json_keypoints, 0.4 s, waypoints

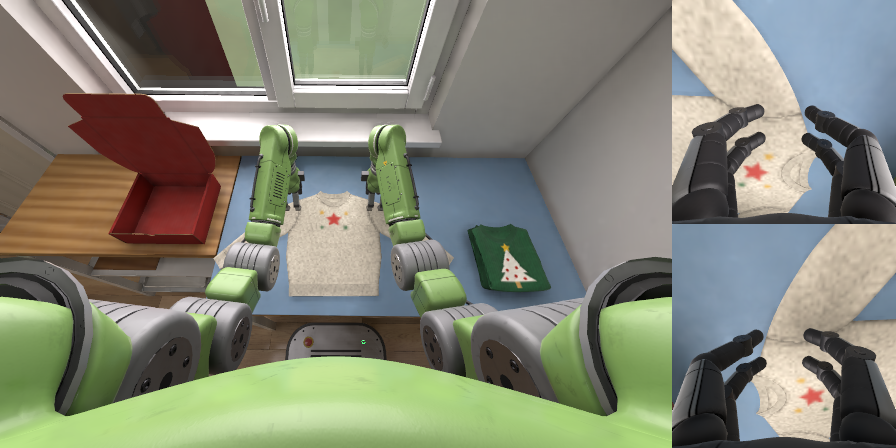R 561 -128 53, 0 0 -100, -100 1 0, 44, tips 18 -30 146, 18 30 147, -18 30 147, -18 -30 147. L 560 143 53, 0 0 -100, 100 2 0, 45, tips 18 31 147, 18 -30 147, -18 -30 147, -18 30 147. Base. Head 0 62. Camera 99 0 746, 47 0 -88, 0 -100 0
{"right": {"points": [561.4, -127.6, 172.8, 593.0, -128.5, 52.7, 528.7, -127.6, 52.9], "thumb": [18.4, -30.3, 146.4], "index": [18.4, 30.0, 146.6], "middle": [-18.4, 30.0, 146.6], "ring": [-18.4, -29.8, 146.6]}, "left": {"points": [560.9, 142.6, 173.2, 592.8, 143.5, 53.1, 528.1, 142.3, 53.4], "thumb": [18.4, 30.5, 146.6], "index": [18.4, -30.2, 146.7], "middle": [-18.4, -30.2, 146.7], "ring": [-18.4, 30.2, 146.7]}, "base": [0.0, 0.0, 0.000], "head": [0.000, 1.082]}

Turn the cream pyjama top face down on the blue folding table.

{"right": {"points": [561.3, -126.5, 136.7, 593.6, -132.1, 16.7, 529.4, -120.9, 16.6], "thumb": [18.4, -30.5, 146.3], "index": [18.4, 30.4, 146.6], "middle": [-18.4, 30.4, 146.6], "ring": [-18.4, -30.2, 146.6]}, "left": {"points": [561.3, 141.7, 138.8, 593.2, 147.3, 18.8, 529.5, 135.6, 18.8], "thumb": [18.4, 30.9, 146.5], "index": [18.4, -30.1, 147.0], "middle": [-18.4, -30.1, 147.0], "ring": [-18.4, 30.1, 147.0]}, "base": [0.0, 0.1, 0.000]}
